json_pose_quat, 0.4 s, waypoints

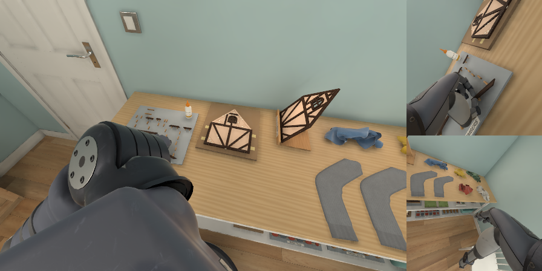R 324 -487 409, 0 0 -100, 100 0 0, 96, tips 15 -12 123, 21 106 124, 4 106 125, -13 107 122, -28 104 102. L 194 524 13, -6 26 -96, -91 -40 -5, 0, tips 18 -35 106, 19 -55 108, 7 -44 70, -10 -41 62, -21 -39 56. Base. Head 55 50. Camera 94 63 652, 37 52 -77, 82 -58 0
{"right": {"position": [0.324, -0.487, 0.409], "rotation": [0.000, -0.707, -0.707, 0.000], "gripper": 0.096, "thumb": [0.015, -0.012, 0.123], "index": [0.021, 0.106, 0.124], "middle": [0.004, 0.106, 0.125], "ring": [-0.013, 0.107, 0.122], "little": [-0.028, 0.104, 0.102]}, "left": {"position": [0.194, 0.524, 0.013], "rotation": [0.095, -0.832, 0.538, 0.096], "gripper": 0.000, "thumb": [0.018, -0.035, 0.106], "index": [0.019, -0.055, 0.108], "middle": [0.007, -0.044, 0.070], "ring": [-0.010, -0.041, 0.062], "little": [-0.021, -0.039, 0.056]}, "base": [0.000, 0.000, 0.000], "head": [0.956, 0.874]}

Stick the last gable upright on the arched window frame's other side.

{"left": {"position": [0.194, 0.533, 0.036], "rotation": [0.099, -0.842, 0.522, 0.095], "thumb": [0.018, -0.037, 0.105], "index": [0.019, -0.053, 0.107], "middle": [0.007, -0.044, 0.069], "ring": [-0.010, -0.041, 0.061], "little": [-0.021, -0.040, 0.056]}, "head": [0.955, 0.873]}
